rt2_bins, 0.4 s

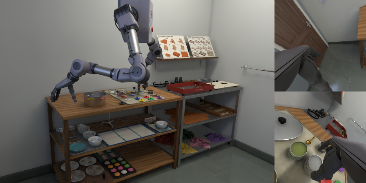R 31 -680 68, -1 -1 -100, -67 -75 2, 46, tips 15 5 124, 24 88 126, 5 44 74, -11 41 66, -27 38 60. L 353 345 231, 0 0 -100, -100 0 0, 96, tips 15 12 123, 26 -105 124, 5 -106 125, -16 -106 122, -40 -102 103. Base. Camera -212 1495 593, 13 -96 -24, -99 -14 3

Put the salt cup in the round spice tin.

0 128 129 112 128 128 128 174 128 138 128 127 119 128 128 128 128 128 128 128 128 128 128 128 128 128 128 128 128 0 128 128 128 128 128 128 128 128 128 128 128 128 128 128 128 128 128 128
